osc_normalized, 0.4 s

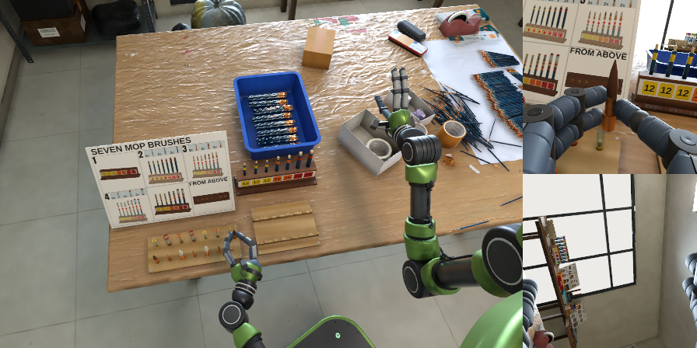R 598 -461 1160, 88 -41 26, -24 11 97, 126, tips 0 -75 146, 12 74 147, -12 74 147. L 559 101 864, 96 -27 -1, -27 -96 0, 6, tips 0 12 145, 12 -10 146, -12 -12 147. Base. Camera 195 296 1912, 41 -32 -85, -57 -82 3

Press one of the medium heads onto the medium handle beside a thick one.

[0.000, 0.000, 0.000, 0.000, 0.000, 0.000, -1.00, 0.000, 0.000, 0.000, 0.000, 0.000, 0.000, 0.000, 0.000, 0.000, 0.157, -0.523, 0.179, 0.001, -0.007, -0.035, 1.00, 0.000, 0.000, 0.000, 0.000, 0.000, 0.000, 0.000, 0.000, 0.000, 0.000, 0.000, 0.000]
